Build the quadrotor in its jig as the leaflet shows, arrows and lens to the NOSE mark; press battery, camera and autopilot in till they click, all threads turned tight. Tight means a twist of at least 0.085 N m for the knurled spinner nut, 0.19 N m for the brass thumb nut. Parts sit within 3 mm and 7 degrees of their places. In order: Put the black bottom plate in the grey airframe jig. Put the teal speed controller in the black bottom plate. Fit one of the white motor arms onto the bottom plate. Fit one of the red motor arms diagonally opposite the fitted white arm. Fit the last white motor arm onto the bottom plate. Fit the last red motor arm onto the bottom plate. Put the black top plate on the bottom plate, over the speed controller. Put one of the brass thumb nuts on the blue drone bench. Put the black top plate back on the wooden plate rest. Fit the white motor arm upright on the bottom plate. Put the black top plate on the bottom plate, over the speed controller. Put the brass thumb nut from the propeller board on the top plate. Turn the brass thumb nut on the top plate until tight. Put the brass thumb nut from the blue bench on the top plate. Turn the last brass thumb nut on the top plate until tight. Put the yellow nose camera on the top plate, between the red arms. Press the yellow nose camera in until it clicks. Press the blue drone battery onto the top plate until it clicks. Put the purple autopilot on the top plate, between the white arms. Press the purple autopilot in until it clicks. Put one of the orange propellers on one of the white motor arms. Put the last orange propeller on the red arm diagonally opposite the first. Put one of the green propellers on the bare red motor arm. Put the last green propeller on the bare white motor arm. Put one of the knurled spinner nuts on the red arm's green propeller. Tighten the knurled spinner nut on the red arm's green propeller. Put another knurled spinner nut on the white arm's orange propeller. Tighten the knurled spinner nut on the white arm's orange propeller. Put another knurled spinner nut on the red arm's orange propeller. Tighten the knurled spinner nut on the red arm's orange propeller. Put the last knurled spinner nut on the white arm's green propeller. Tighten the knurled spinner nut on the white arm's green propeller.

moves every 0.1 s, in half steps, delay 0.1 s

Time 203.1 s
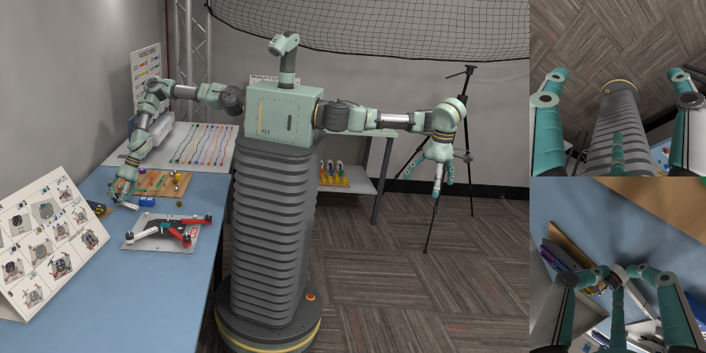C524 R362694609470588463595526484028t500478646i519511646m481512646e390591678 L648625537500600500480500402142t500582647i571459647m429459647e669590599

Ri495498498m507495497
R500500502
hold
hold
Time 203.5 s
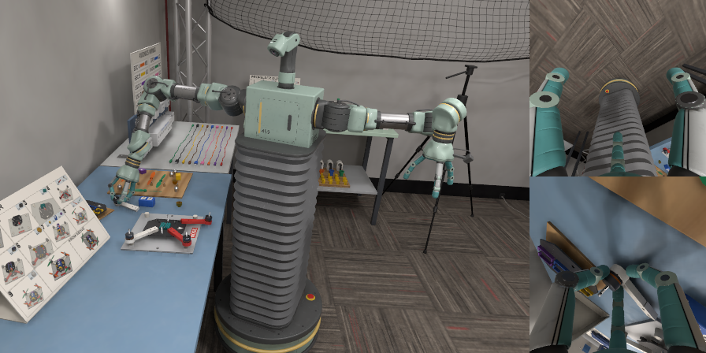C524 R362694609470588463595526484029t500478646i519511646m481512646e390591678 L648625537500600500480500402142t500582647i571459647m429459647e669590599

hold
Rt500502499i497499499m503498498
Rt500499500i501500500m499500500
Rt500498500i502501500m499501500
Rt500497500i503502500m498501500
Rt500496500i504503500m497502500
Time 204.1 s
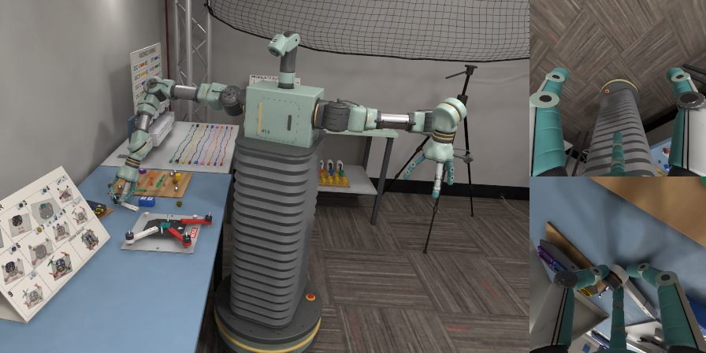C524 R362695609470588463595526484031t500476646i520511646m479513646e390591678 L648625537500600500480500402142t500582647i571459647m429459647e669590599

Rt500494500i507504500m494503500
R502498502i508505501
Ri508505501
Ri508505502
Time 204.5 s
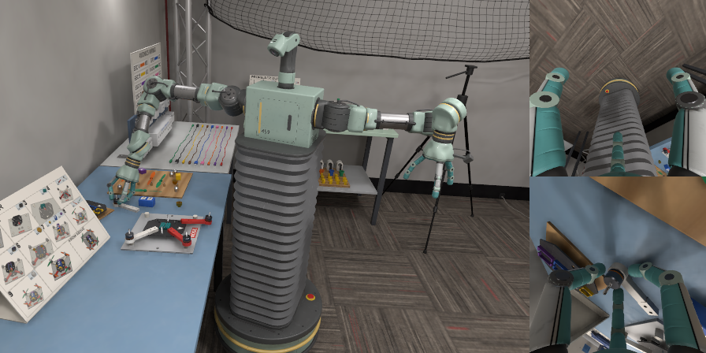C524 R362695609470588463595526484042t500470646i523513645m474516646e390591678 L648625537500600500480500402142t500582647i571459647m429459647e669590599

Ri508505502
R502498504i508505503m500499501
Ri508505503
R504496508i509505503
R504496508
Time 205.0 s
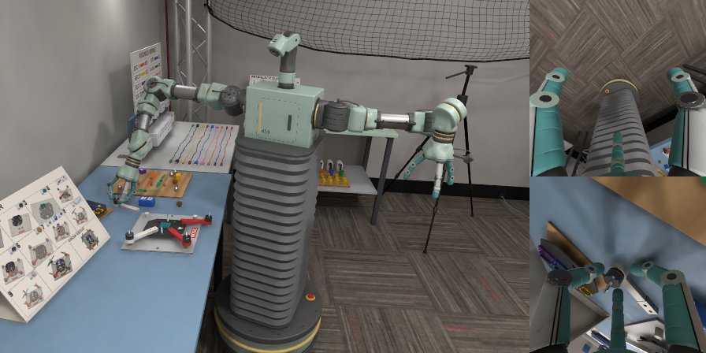C524 R362694609470588463595526484045t500470646i525515646m473515647e390591678 L648625537500600500480500402142t500582647i571459647m429459647e669590599

R504498510
R504498510
Ri507504502
hold
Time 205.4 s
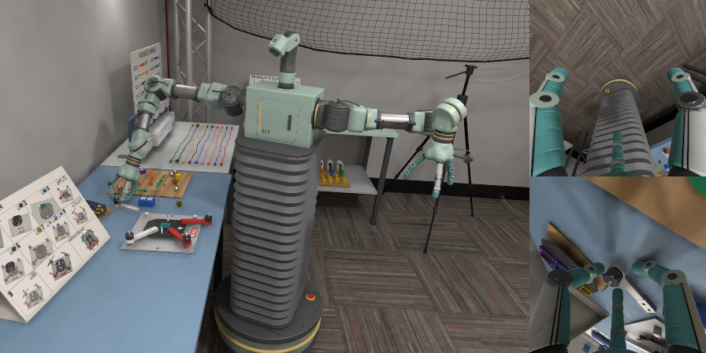C524 R363694610470588463595526484046t500470646i527516647m473515647e391590679 L648625537500600500480500402142t500582647i571459647m429459647e669590599

hold
R498498502504500498500
R496494500510498494500i506503502
R494492498520496488500
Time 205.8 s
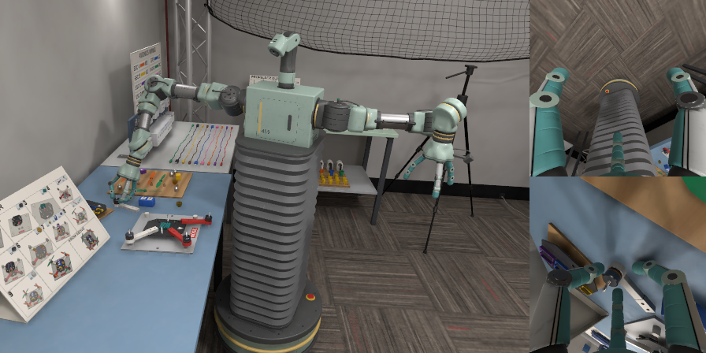C524 R363693610470588463595526484046t500470646i528516647m473515647e391590679 L648625537500600500480500402142t500582647i571459647m429459647e669590599

R492492496528494482500i504502501
R492494492534490476500
R492496488536490472500i498499499m501500500
R494500488538488470500t500503499i491495497m506497498
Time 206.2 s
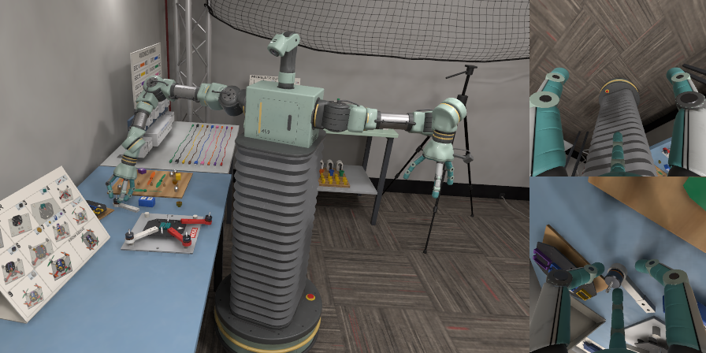C524 R362693610477594474597521489050t500470646i532519648m473515647e390591676 L648625537500600500480500402142t500582647i571459647m429459647e669590599

R496502488536488470500t500502501i494496499m502499500
R496502490532488472500t500501500i496497498m503498499
R496502490526490476500t500504499i493496498m506496498
R498500494518494484500t500500501i499500500m499501500
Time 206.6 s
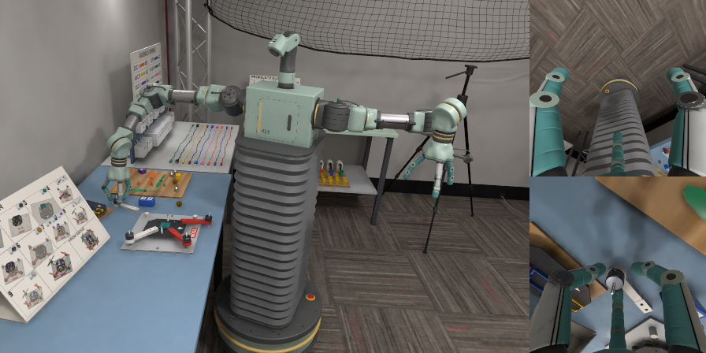C524 R361694609495600494600505499040t500472646i526514646m477513646e387599667 L648625537500600500480500402142t500582647i571459647m429459647e669590599

Rt500499501
Ri502501501
Rm498501501
hold
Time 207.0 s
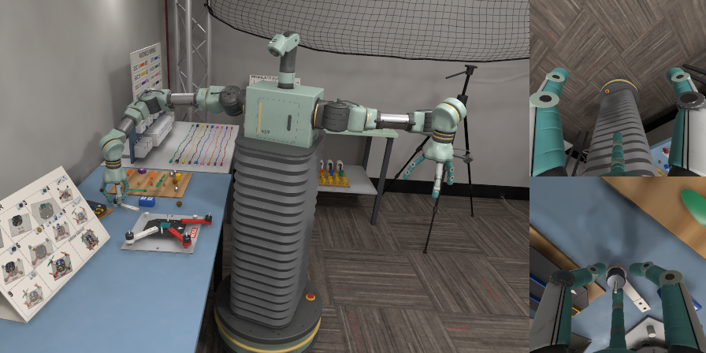C524 R361694608500600500600500501040t500472647i524514646m476514646e387601664 L648625537500600500480500402142t500582647i571459647m429459647e669590599

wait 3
R500498500
hold
hold
R500498500
hold
hold
R500498500
R498496498t500505500i497498500m504498500
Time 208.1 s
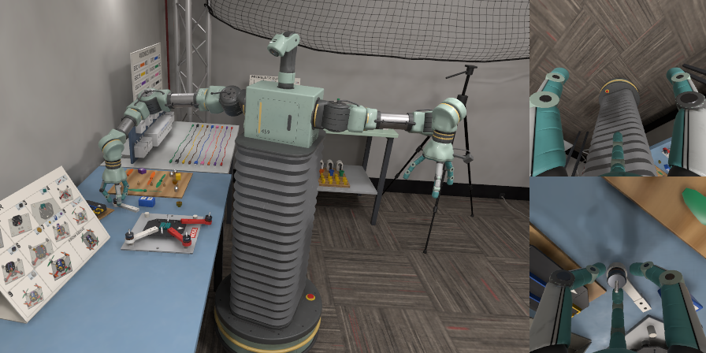C524 R361694608500600500600500501041t500471647i524514646m475514647e387602664 L648625537500600500480500402142t500582647i571459647m429459647e669590599

Rt500506500i496498500m505497500
Rt500506500i496498500
Rt500506500i496498500m505497500
Rt500506500i496498500m505497500
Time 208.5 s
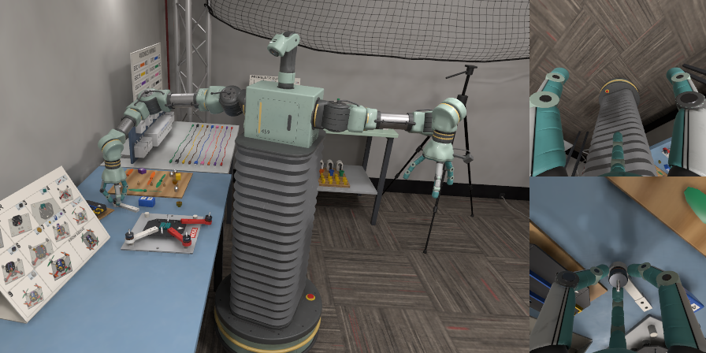C524 R360694607500600500600500501029t500479647i520512646m480512647e387602664 L648625537500600500480500402142t500582647i571459647m429459647e669590599

Rt500506500i496498500m505497500
Rt500501500i500500501m502498500
Rt500507497i493495497m508495496
Rt500513493i485491492m515491491
Rt500517491i479488487m521488487
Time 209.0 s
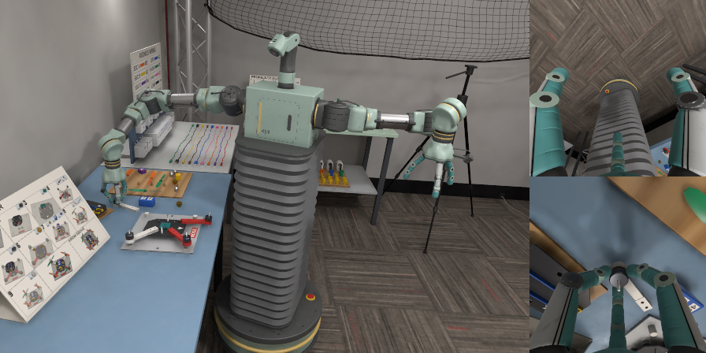C524 R360694607500600500600500501024t500482647i519511647m483510647e387602664 L648625537500600500480500402142t500582647i571459647m429459647e669590599

Ri480488488
hold
Rm519489488
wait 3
R500484502
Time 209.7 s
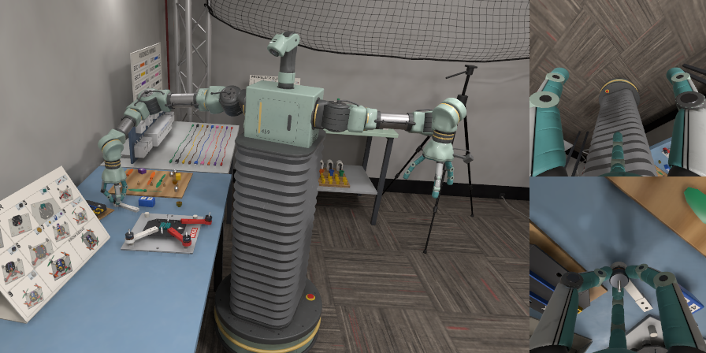C524 R360694607500600500600500501022t500483646i518511646m484510646e387602664 L648625537500600500480500402142t500582647i571459647m429459647e669590599

R504468500
R518450490500506500500
R538438478500512500500
R570434459500520500500
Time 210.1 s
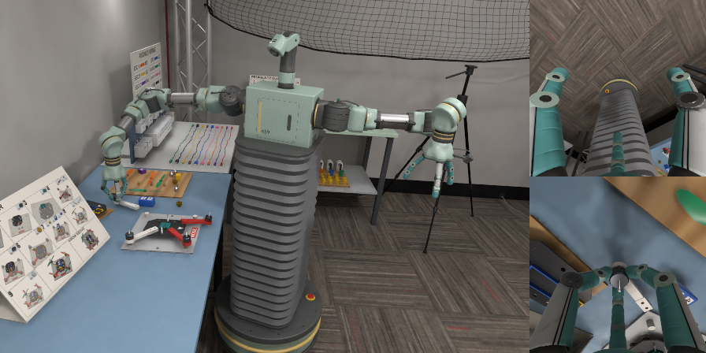C524 R362688606500600500600500499022t500483646i518511646m484510646e387600665 L647624537500600500480500402142t500582647i571459647m429459647e669590599

R599434441500528500500
R623444427500536500500
R633456420500540500500
R631474421500540500500e493528442
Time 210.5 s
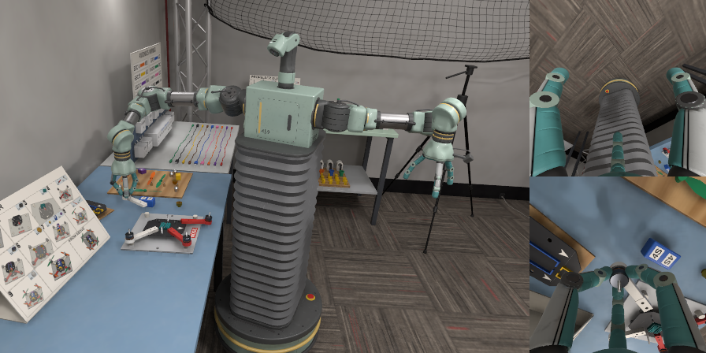C524 R379679596500600500598500482022t500483646i518511646m484510646e386600663 L648625537500600500480500402142t500582647i571459647m429459647e669590599

R619492427500536500500e493530436
R591512447500528498500e497530442
R560528465500518498500
R532528484500510498500
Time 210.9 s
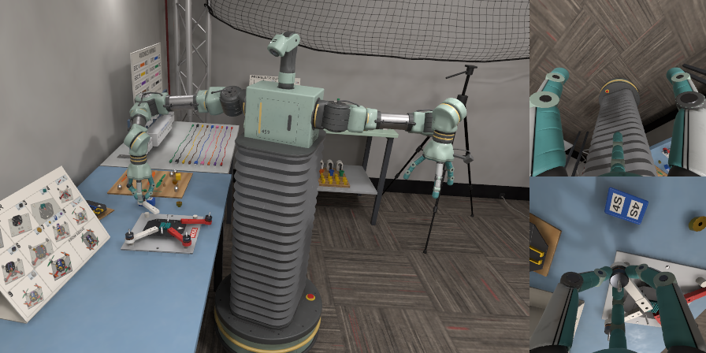C524 R395680586500600500594500466022t500483646i518511646m484510646e386605654 L648625537500600500480500402142t500582647i571459647m429459647e669590599

R516522494
hold
hold
R500500502
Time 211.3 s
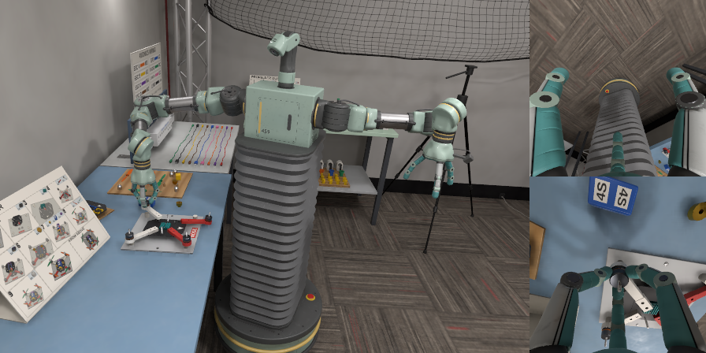C524 R397683585500600500593500464022t500483646i518511646m484510646e386606652 L648625537500600500480500402142t500582647i571459647m429459647e669590599

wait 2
R500500502
R500502504
R498506504
R500510504
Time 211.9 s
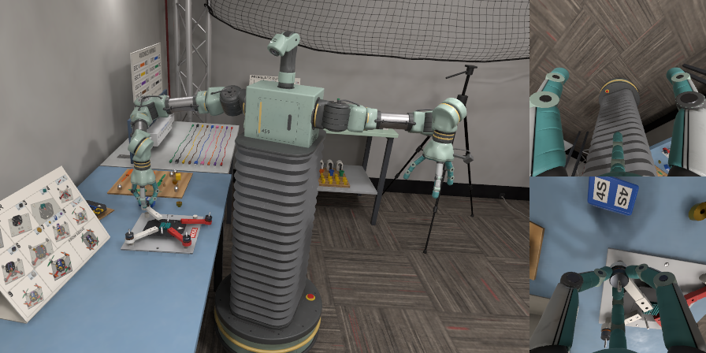C524 R397683585500600500593500464022t500483646i518511646m484510646e386606652 L648625537500600500480500402142t500582647i571459647m429459647e669590599

R500510502
R500512502
R500510500
R500510502
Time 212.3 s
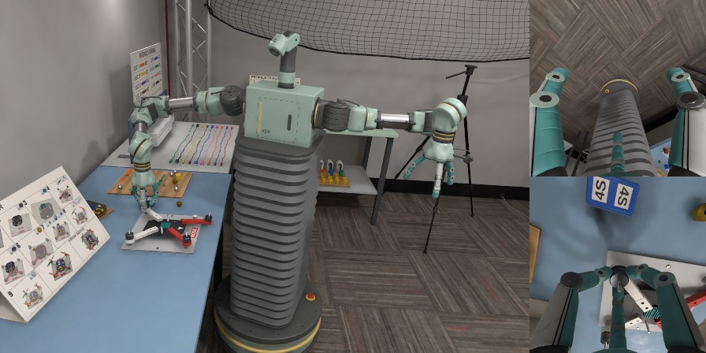C524 R397686585500600500593500464022t500483646i518511646m484510646e386607652 L648625537500600500480500402142t500582647i571459647m429459647e669590599

R500510502
R500510502
R500510502
hold
